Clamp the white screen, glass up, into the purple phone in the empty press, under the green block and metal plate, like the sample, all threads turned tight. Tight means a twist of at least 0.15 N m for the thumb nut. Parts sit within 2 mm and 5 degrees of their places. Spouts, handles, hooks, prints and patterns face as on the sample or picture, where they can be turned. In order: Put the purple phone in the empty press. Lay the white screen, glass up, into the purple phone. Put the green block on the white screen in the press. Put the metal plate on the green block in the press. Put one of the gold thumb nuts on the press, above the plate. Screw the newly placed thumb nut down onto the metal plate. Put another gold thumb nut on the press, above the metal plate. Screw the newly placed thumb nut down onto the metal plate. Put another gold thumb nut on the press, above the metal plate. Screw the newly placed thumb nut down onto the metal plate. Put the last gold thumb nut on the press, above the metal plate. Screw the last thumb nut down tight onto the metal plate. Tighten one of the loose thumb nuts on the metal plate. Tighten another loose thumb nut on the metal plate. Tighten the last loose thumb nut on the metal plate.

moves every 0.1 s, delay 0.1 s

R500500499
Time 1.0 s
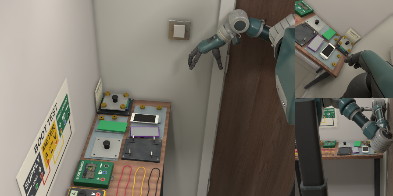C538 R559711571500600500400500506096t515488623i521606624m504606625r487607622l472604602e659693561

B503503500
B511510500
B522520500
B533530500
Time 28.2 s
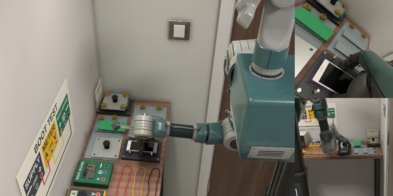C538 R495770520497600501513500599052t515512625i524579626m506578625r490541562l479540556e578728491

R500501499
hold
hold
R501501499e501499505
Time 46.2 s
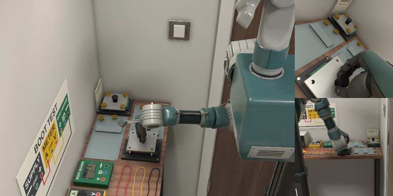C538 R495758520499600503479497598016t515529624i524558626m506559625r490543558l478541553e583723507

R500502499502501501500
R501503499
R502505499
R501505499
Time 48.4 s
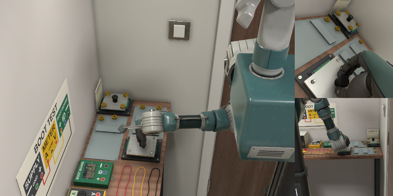C538 R495764520499600504479496598022t515526625i524562626m507563625r490543558l478541553e584724506

Rt500496500r500497504l500500503
Rt500499500i499505499m500504500r500497504l500500503
Rt500501500r500498504
R500500499r500500502l500500502
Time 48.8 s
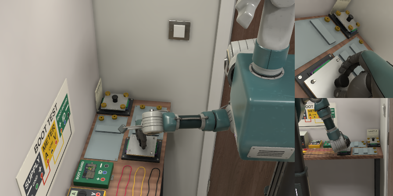C538 R495764520499600504479496598035t515521625i524571626m507571625r490540562l478541556e584724506

R500499499r500500502
R501496499r500500502
R501491499r500501502l501498502
R501483499
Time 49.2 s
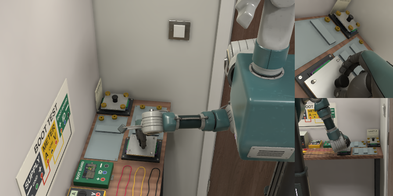C538 R495763520499600504479496598035t515522625i523572625m507571625r490539565l478541558e584724506

R500475499e495499506
R500465499e492498508
R501459503e490498510
R501464517e492495514
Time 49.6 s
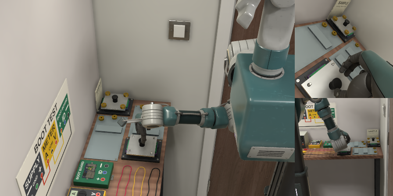C538 R495754520498600504480496598035t515522625i523572625m507571625r490540566l479539559e582723508

R500475532e497492519
R500494544e504490520
R500510548e509490519
R500518550500501500500e509490517
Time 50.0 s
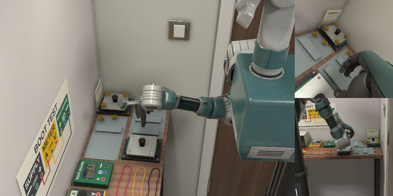C538 R495744531499600504480496598035t515522625i523572625m507571625r490540566l479539559e581721514

R500518550500501500500e507490516
R500519550e505490515
R500519549e502491515
R500519550e499491515
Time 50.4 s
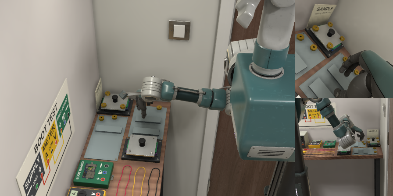C538 R495752552499600503480497598035t515522625i523572625m507571625r490540566l479539559e584717521

R500519549e496492514
R499517547500500500500e494492513
R499516542e492493512
R500513535e492494510
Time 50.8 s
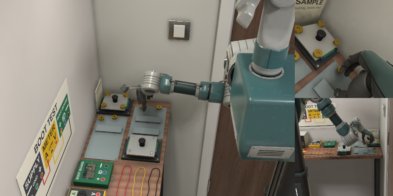C538 R495760573500600503480497598035t515522625i523572625m507571625r490540566l479539559e583713527

R501512526e493495507
R501509514
R501508505
R501505500
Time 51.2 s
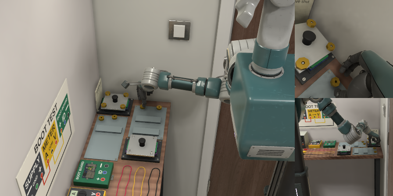C538 R495765585500600503480497598035t515522625i523572625m507571625r490540566l479539559e580711530

hold
R500499499
hold
R501499499500501500500
R501500499
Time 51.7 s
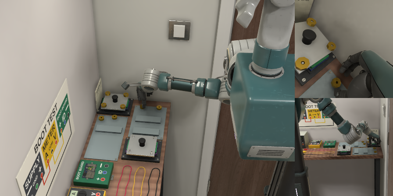C538 R495766585500600503480497598035t515522625i523572625m507571625r490540566l479539559e580712529

R500502499500501500500
R500505499500501501500
R500508499
R501509499500501500500
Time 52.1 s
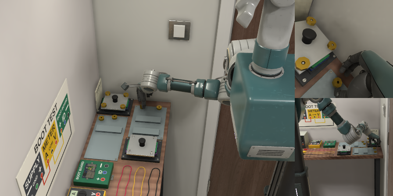C538 R495768585499600503482497598035t515522625i523572625m507571625r490540566l479539559e579712529

R501508499
R501506499
R501504499
hold
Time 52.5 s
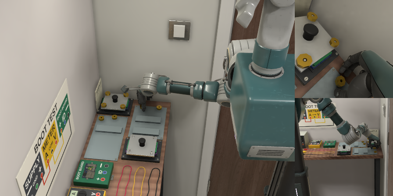C538 R495771585499600503482497598035t515522625i523572625m507571625r490540566l479539559e578713528

R501500499
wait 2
Rt500506500i500496500m500495500
hold
Rt500506500i500496500m500495500
Rt500505500i500496500m500495500
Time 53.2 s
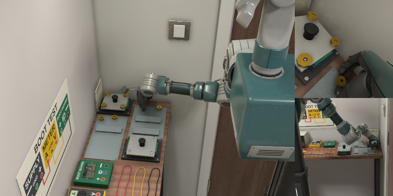C538 R495772585499600503482497598027t515526625i523569625m507568625r490540566l479539559e578713528

Rt500505500i500496500m500495500
Rt500505500i500496500m500495500
Rt500500499i500496500m500500499
Rt500503499i500501500m500498499
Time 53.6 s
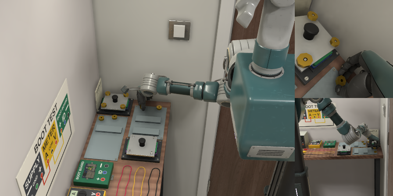C538 R495772585499600503482497598019t515530625i524564625m507563626r490540566l479539559e578713528

Rt500508498i500499500m500496499r500500499l500500499
Rt501511498i500498499m500495499r500500497l501500497
Rt501508498
Rr500500497l501500497
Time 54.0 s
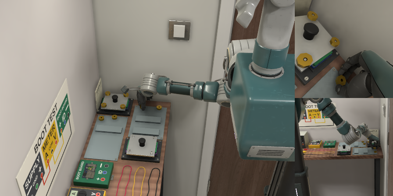C538 R495772585499600503482497598018t515532625i524565625m507564626r490540564l479539558e578713528

R501497499r500500497l500500498
R501494499t500507498r500500497l500500498
R502489495
R503484488r500501498l500501498
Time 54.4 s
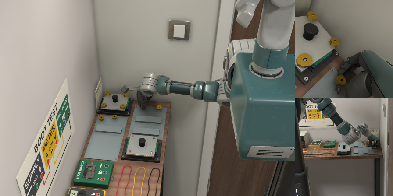C538 R495771585500600503482497598018t515531624i524564625m507563626r490540561l479539555e578713528

R506484478
R508488466500501500500
R510492457r499501499l500501499e516507487
R511493453500502500500t500508498i499497499m499495498e516507486
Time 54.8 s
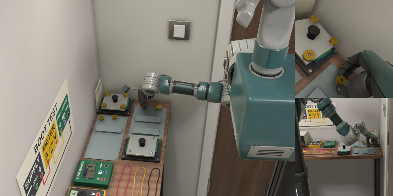C538 R497766577499600503483497598018t515531624i524564625m507563626r490541559l479540553e582714525

R512493453t500509498i499496499m499494498r500501498l500501499
R512493453500502500500r500501498l500501499
R512493453l500501499
R511493452499501500500
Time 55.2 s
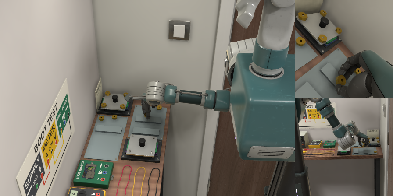C538 R501763558499600503485497599017t515531625i524564625m506563626r490542557l478541552e589717518

R512493453499501500500e510505483
R511493455500502500500e508505484
R510495460
R508496466
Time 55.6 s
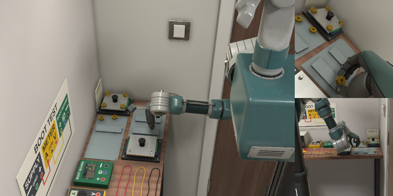C538 R505760539499600503487497599017t515531625i524564625m506563626r490542557l478542552e593720510

R505499476499501500500
R503504487
R501506495
hold
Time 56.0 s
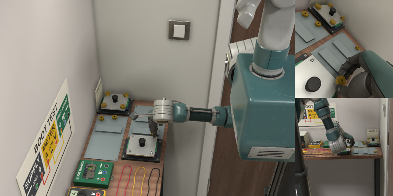C538 R507760528499600503489497599017t515531625i524564625m506563626r490542557l478542552e594722505

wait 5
R500500499
hold
hold
hold
R501500498500500499500
R501502498
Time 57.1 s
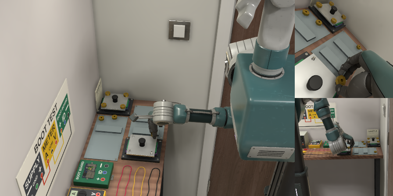C538 R507761528499600502489497599017t515531625i524564625m506563626r490542557l478542552e594722504

R501504498501499499500
R500505499
R501505499
R500504499
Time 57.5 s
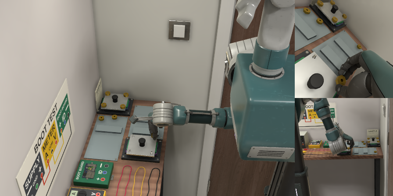C538 R507763528500600503488497599017t515531625i524564625m506563626r490542557l478542552e594722504

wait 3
Rt500504499i500498500m500497499
Rt500499500i500499500m500499500
Ri500501500m500501500
Rt500499500i500502500m500502500
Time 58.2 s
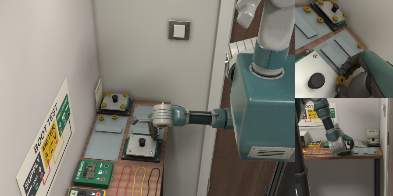C538 R507764528500600503488497599019t515530625i524564625m506564626r490542557l478542552e594722504

Rt500498500i500503500m500502500
Rt500497500i500503500m500503500
Rt500494500i500505500m500506499r500500502l501498502
Ri500503500r500497504l500499503
Ri500501500m500503500r500498506l500498505
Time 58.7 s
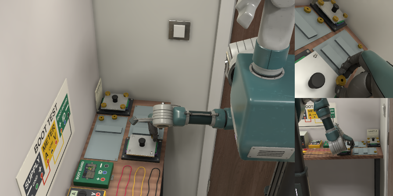C538 R507764528500600503488497599026t515527625i524569625m506568626r490542557l478541552e594722504

Rr500500504
R501499502m500499500r500499503l500500503
R500499506499500501500r500500502l501500502
R496499508r500500502
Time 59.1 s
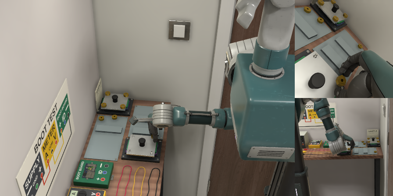C538 R507764528500600503488497599032t515524625i524570625m506571626r490540563l478540557e594722504

R489499508r500500502l501500501e490500508
R487499510r500500502l500500501
R490500515t502504499
R499500517t501507499l500499501
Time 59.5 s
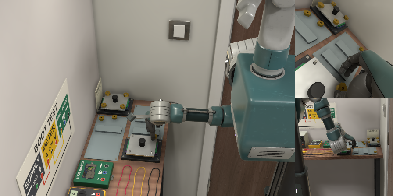C538 R504764532499600502488498599036t514518625i524570625m506570625r490540566l479540559e591722507

R509500516t500509498
R517500509t497508498
R521499501t494505499
R518500491t493501500
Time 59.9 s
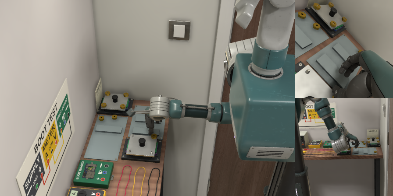C538 R505764538499600502488498599028t520527623i524570625m506570625r490540566l478539560e593721509

R511500483t495497501
R502501480t496494501
R493501482t499492502e492504496
R486501489t501491502e485505499
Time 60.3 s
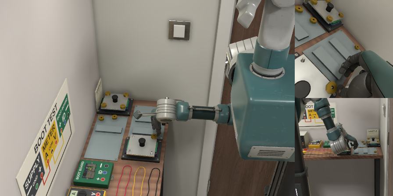C538 R510763533499600502488498599024t512531623i524570625m506570625r490540566l478539560e597720506

R481500498t504492502e482504502
R483501506t507496501
R488501514t509501501
R498502517t508505500
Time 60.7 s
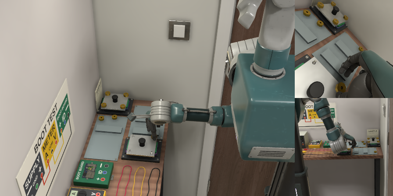C538 R503763532499600502488498599039t512516625i524570625m506570625r490540566l478539560e590722507

R508501517t505508499
R516501510t500510499
R520500501t495509499
R520501492t493505500
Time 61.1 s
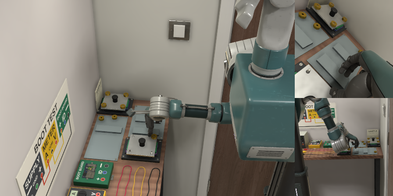C538 R504764537499600502488498599033t525522624i524570625m506570625r490540566l478539560e593721508

R513500483t490498500
R503501480t491493501e501502495
R493501481t493488502e492504496
R485501487t498487502e486505498
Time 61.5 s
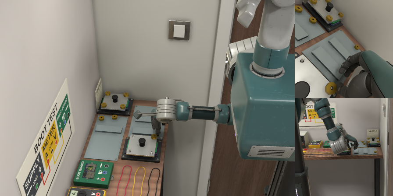C538 R510764534499600502488497599021t514534622i524570625m506570625r490540566l478539560e597720506

R481501496t502488502
R483502506t507492502
R489502514t509497502
R498502517t510503501
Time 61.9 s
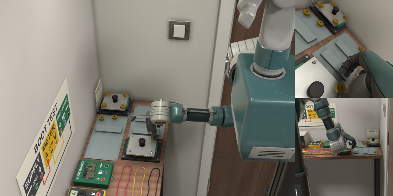C538 R504763532499600502488498599038t507517624i524570625m506570625r490540566l478539560e591722506

R507503516t508508500
R515503511t504512499
R520503503t498514499
R520503494t495512499
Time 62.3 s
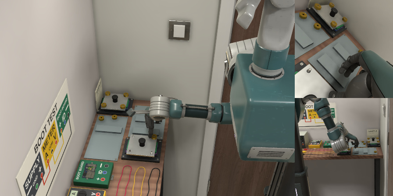C538 R504763537499600501488499599040t525515625i524570625m506570625r490540566l478539560e593721508

R516503485t489509500
R508503481t486500501e503501495
R496503480t486492502e493504496
R492503484t484485503
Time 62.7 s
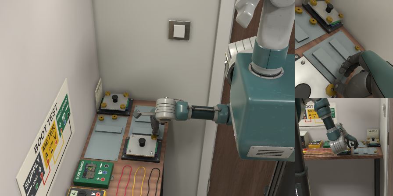C538 R509763534498600502489497599015t524540621i524570625m506570625r490540566l478539560e597720506

R495502486t486478504
R500502489t490473505
Rt494475504
Rt496473504
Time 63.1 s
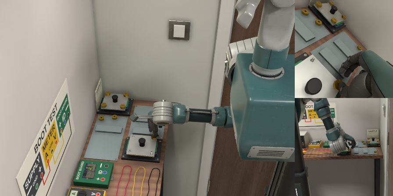C538 R506763530499600503488497599017t511538621i524570625m506570625r490540566l478539560e594722505

Rt498470504
Rt499468504
R502501495t500466503
R501496497t501465503
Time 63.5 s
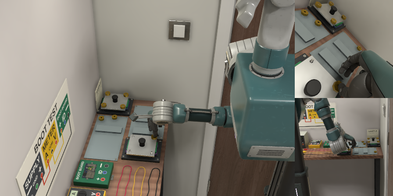C538 R506763531499600503488497599020t511534622i524570625m506570625r490540566l478539560e594722505

R500493503500501499500t502468501
R500488515501503500500t503506500
R502492526500505500500t503519500
R505498537500507500500t502520500e498495513
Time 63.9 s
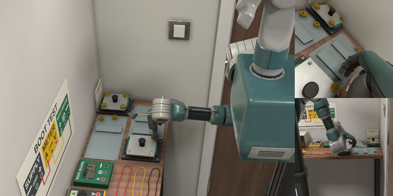C538 R506760533500600503490497599052t513503625i524570625m506570625r490540566l478539560e593721506

R506504546500509500500t501512499e496495515
R506506551500511500500e494495515
R506506553500511500500e491496514
R507506553501511500500t500501500e489495515
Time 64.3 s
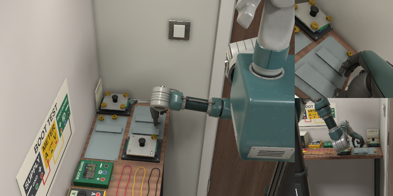C538 R509761553500600502504498600032t515523624i524570625m506570625r490540566l478539560e591719513

R507506551501511500500
R506505549501511500500
R505505543500509500500
R505504534500507500500
